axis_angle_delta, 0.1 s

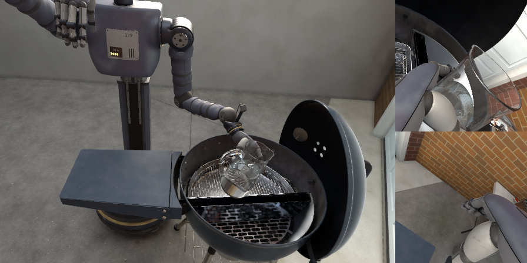R 472 -15 1318, 0 0 -100, 100 0 0, 96, tips 15 -12 123, 21 106 124, 4 106 125, -13 107 122, -28 104 102. L 477 500 893, 94 -20 -28, -11 -94 31, 96, tips 5 9 122, 20 -107 123, 2 -109 124, -14 -111 120, -28 -106 101. Camera 1177 219 1554, -80 9 -60, 4 99 9

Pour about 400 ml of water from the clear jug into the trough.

right position: -0.2 -0.2 0.1; rotation: 0.88 -0.46 -0.10 0.1
left position: 2.0 -0.8 0.4; rotation: -0.99 -0.07 0.13 5.5; gripper: 8.7; thumb: 1.1 -4.6 0.0; index: 0.0 2.7 0.5; middle: 0.2 2.1 0.2; ring: 0.1 0.8 0.3; little: 0.0 0.2 0.1
